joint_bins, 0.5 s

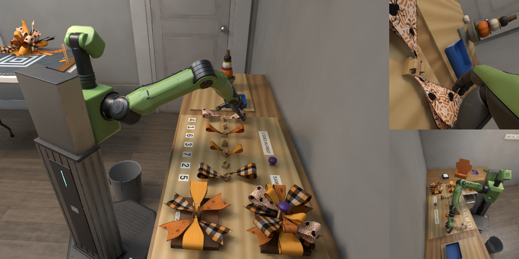R joints -42 131 90 -2 88, 609 -467 869, 31 -43 -85, 85 53 4, 82, tips 15 -1 124, 24 95 125, 6 95 125, -10 40 66. Torso joints 522. Base. Camera -623 -895 1593, 73 43 -54, 50 -86 0

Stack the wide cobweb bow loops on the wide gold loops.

127 129 128 126 128 187 128 134 128 128 123 128 128 124 128 128 128 128 128 128 128 128
